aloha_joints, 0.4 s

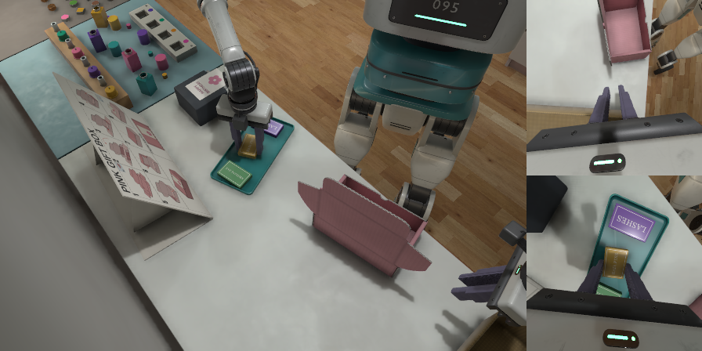R joints 67 81 -88 121 -104 74 -144, 342 -366 27, 0 0 -100, -10 100 0, 49. L joints 88 28 -84 51 -74 92 -81, 583 185 157, -13 -32 -94, -96 27 4, 21. Torso joints 352. Base. Camera 932 -30 910, -49 -25 -84, -39 92 -5
[1.530, 0.484, -1.465, 0.893, -1.299, 1.606, -1.419, 0.16, 1.174, 1.409, -1.535, 2.106, -1.810, 1.299, -2.510, 0.39, 0.352, 0.000, 0.000, 0.000]

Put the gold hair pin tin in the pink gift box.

[1.528, 0.483, -1.465, 0.891, -1.300, 1.604, -1.421, 0.16, 1.314, 1.349, -1.527, 2.158, -1.731, 1.427, -2.394, 0.37, 0.354, 0.000, 0.000, 0.000]
